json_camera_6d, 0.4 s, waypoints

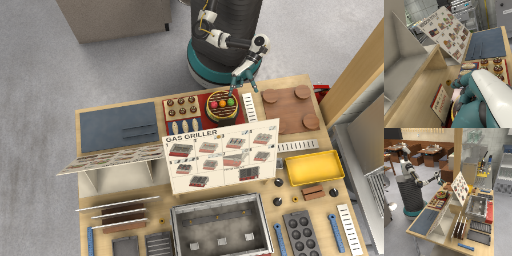R 223 -158 1508, 14 97 20, -99 15 -4, 72, tips 15 -12 123, 15 106 124, 6 44 74, -10 40 66, -22 39 59. Base. Camera 1538, -2 -37 -93
{"arm": {"position": [0.223, -0.158, 1.508], "rotation": [0.067, 0.194, -0.979, -0.988, 0.150, -0.037], "gripper": 0.072, "thumb": [0.015, -0.012, 0.123], "index": [0.015, 0.106, 0.124], "middle": [0.006, 0.044, 0.074], "ring": [-0.010, 0.040, 0.066], "little": [-0.022, 0.039, 0.059]}, "base": [0.000, 0.000, 0.000]}

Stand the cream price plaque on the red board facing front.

{"done": true}
